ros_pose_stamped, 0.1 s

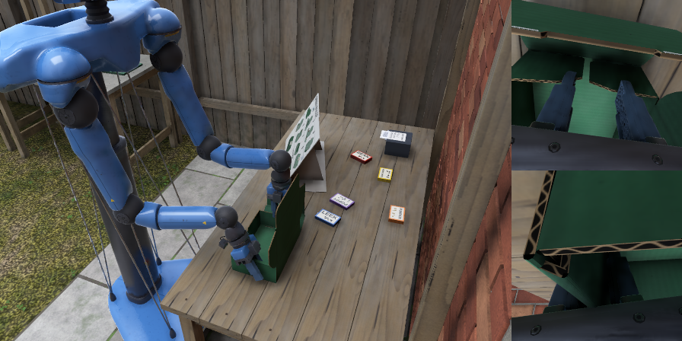R 566 -121 29, 53 -9 -84, -2 99 -11, 24. L 548 125 79, 6 -8 -99, 100 1 6, 45. Base. Camera 955 -924 1057, -36 74 -57, 91 41 -4
right_pose: {position: {x: 0.5656, y: -0.1213, z: 0.0288}, orientation: {x: -0.023, y: 0.959, z: -0.051, w: 0.277}}
right_gripper: {position: 0.0245}
left_pose: {position: {x: 0.5478, y: 0.1246, z: 0.0790}, orientation: {x: 0.705, y: 0.708, z: -0.010, w: 0.050}}
left_gripper: {position: 0.0445}
base: {forward: 0.0000, left: 0.0000, turn_left: 0.000}

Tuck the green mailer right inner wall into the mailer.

right_pose: {position: {x: 0.5656, y: -0.1214, z: 0.0125}, orientation: {x: -0.023, y: 0.958, z: -0.071, w: 0.276}}
right_gripper: {position: 0.0239}
left_pose: {position: {x: 0.5459, y: 0.1242, z: 0.0685}, orientation: {x: 0.706, y: 0.707, z: -0.019, w: 0.042}}
left_gripper: {position: 0.0450}
base: {forward: 0.0000, left: 0.0002, turn_left: 0.001}
